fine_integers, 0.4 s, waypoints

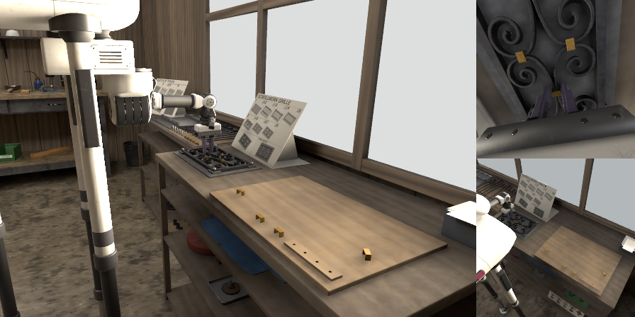R 649 378 31, 1 2 -100, -100 -1 -1, 22. Base. Camera 34 -1001 434, 47 84 -28, 87 -49 1
64926,37792,3055,-22211,21905,188,2180,0,0,0

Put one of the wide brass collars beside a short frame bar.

64837,36076,5899,-22303,21806,185,3580,2,1,1
